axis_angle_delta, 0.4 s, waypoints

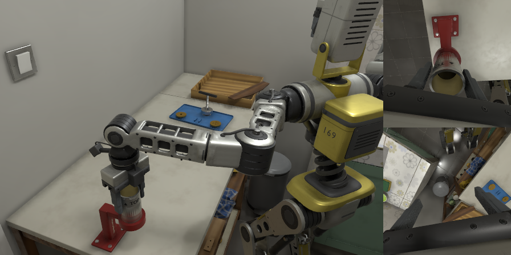R 284 -190 1272, 0 0 -100, 0 100 0, 110. L -3 676 980, 0 0 -100, 46 -89 0, 63. Base. Camera -579 773 1533, 78 -36 -51, -41 -91 2

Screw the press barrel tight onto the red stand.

right position: 0.0 0.0 0.0
left position: 0.1 0.0 0.0; rotation: 0.00 0.00 1.00 51.6
base: -0.1 0.0 0.0
